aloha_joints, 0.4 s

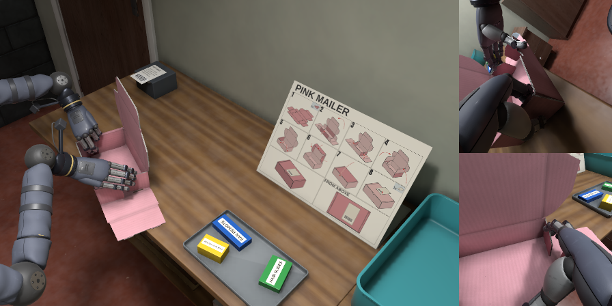R joints 32 5 -43 93 -17 -90 108, 616 -50 837, 47 31 -83, 54 -84 0, 96, tips 14 -36 107, 21 129 107, 4 130 108, -13 131 105, -31 125 83. L joints 72 11 -77 25 118 -77 -117, 666 102 811, 24 -16 -96, 43 90 -4, 7, tips 16 -34 124, 23 -57 124, 6 -54 124, -10 -43 54, -22 -42 50. Torso joints 655. Base. Camera 160 -929 1750, 55 49 -67, 66 -75 0
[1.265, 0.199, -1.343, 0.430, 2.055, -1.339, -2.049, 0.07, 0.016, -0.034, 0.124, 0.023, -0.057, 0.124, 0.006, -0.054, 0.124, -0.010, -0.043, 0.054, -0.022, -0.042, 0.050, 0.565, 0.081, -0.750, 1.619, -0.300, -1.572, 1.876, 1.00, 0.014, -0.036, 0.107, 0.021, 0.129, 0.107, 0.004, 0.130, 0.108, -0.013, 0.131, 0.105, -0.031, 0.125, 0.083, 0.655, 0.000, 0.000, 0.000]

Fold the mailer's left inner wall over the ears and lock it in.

[1.266, 0.103, -1.339, 0.215, 2.059, -1.403, -2.132, 0.05, 0.016, -0.034, 0.123, 0.023, -0.057, 0.124, 0.006, -0.054, 0.124, -0.010, -0.043, 0.055, -0.022, -0.042, 0.051, 0.583, 0.073, -0.738, 1.624, -0.294, -1.597, 1.861, 1.00, 0.014, -0.036, 0.108, 0.011, 0.135, 0.102, 0.011, 0.123, 0.112, -0.013, 0.131, 0.105, -0.031, 0.125, 0.083, 0.654, 0.000, 0.000, 0.000]
